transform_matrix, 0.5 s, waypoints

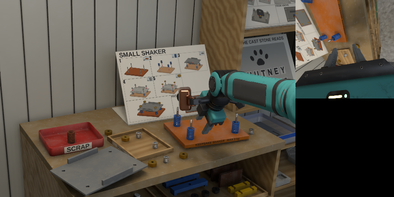R 530 -232 131, 50 -23 -83, -77 33 -55, 47. Camera -315 905 762, 65 -67 -36, -71 -71 3
matrix: -0.407 -0.765 0.498 0.530 -0.913 0.333 -0.234 -0.232 0.013 -0.551 -0.835 0.131; gripper: 0.047

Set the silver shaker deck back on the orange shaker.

matrix: -0.401 -0.547 0.735 0.519 -0.916 0.240 -0.322 -0.097 0.000 -0.802 -0.597 0.134
